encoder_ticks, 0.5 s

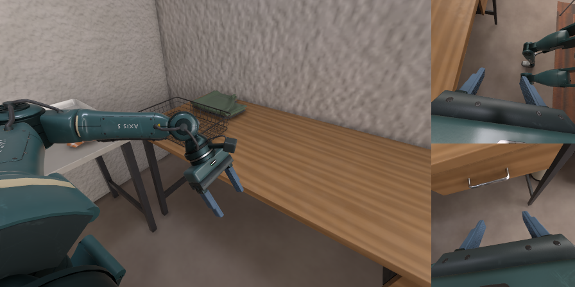R joints 29 102 -78 116 18 -15 -103, 342 -485 792, 58 -1 -81, -3 -100 -1, 80. L joints 86 75 -92 123 -70 60 -55, 370 195 943, 4 -56 -83, -99 7 -9, 76. Torso joints 370. Base. Head 34 34. Camera 102 50 1316, 68 47 -57, 56 -83 0
2375,3212,1159,3370,2257,1874,872,80,3030,2900,1001,3451,1249,2728,1428,76,370,0,0,2048,2439,2440

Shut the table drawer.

2375,3212,1159,3369,2256,1873,872,80,2995,2919,895,3516,1146,2613,1448,80,370,0,0,2048,2438,2440
